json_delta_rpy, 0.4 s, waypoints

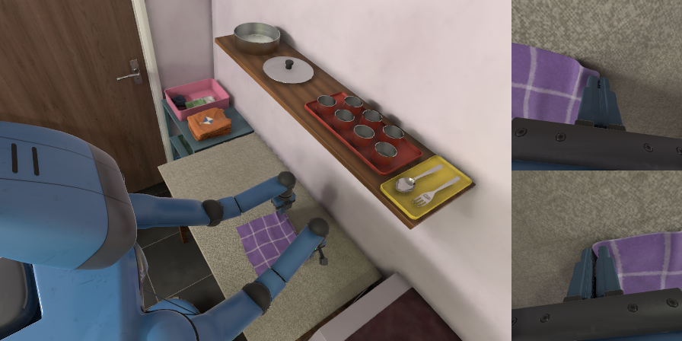R 670 -83 39, 6 0 -100, -99 10 -6, 8. L 703 145 39, 6 0 -100, 99 -10 6, 2. Base. Camera 127 -370 1147, 41 52 -75, 83 -55 7

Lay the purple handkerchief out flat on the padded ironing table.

{"right": {"position": {"x": -74.1, "y": 5.7, "z": 61.3}, "rotation": {"roll": -2.1, "pitch": -17.4, "yaw": 0.4}, "grip": 0.05}, "left": {"position": {"x": -78.9, "y": 7.6, "z": 60.9}, "rotation": {"roll": -1.8, "pitch": -17.4, "yaw": 0.6}, "grip": 0.00}}
